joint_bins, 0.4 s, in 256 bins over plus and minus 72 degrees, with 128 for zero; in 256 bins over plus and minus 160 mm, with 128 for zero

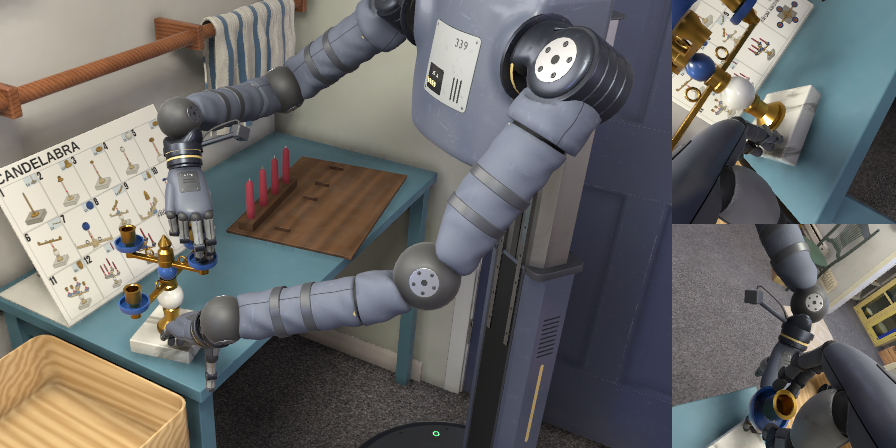R joints 37 38 -44 96 76 -73 -46, 495 -137 221, 1 -1 -100, 14 99 -1, 33, tips 15 23 124, 24 70 125, 6 71 125, -10 40 64, -22 39 57. L joints 33 0 -42 47 67 -48 -78, 533 -66 36, 11 -15 -98, -11 98 -16, 96, tips 15 12 123, 21 -106 124, 4 -106 125, -13 -107 122, -28 -104 102. Torso joints 847. Base. Camera 735 935 882, -36 -79 -49, -91 40 3

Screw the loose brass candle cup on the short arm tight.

152 109 112 90 147 84 45 86 128 128 128 128 128 128 128 128 128 128 128 128 129 128 130 128 128 128 128 128 128 128 255 128 128 128 128 128 128 128 128 128 128 128 128 128 128 128 128 128 128 128
